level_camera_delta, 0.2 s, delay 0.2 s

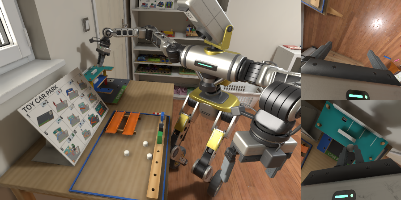R -331 410 1141, -30 93 -23, -61 0 80, 21. L 245 372 278, 0 100 0, 99 0 11, 110. Base. Camera 613, 1 51 86, 100 -2 0

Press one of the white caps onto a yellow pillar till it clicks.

R450502581500515500480 L500500500 B500500500
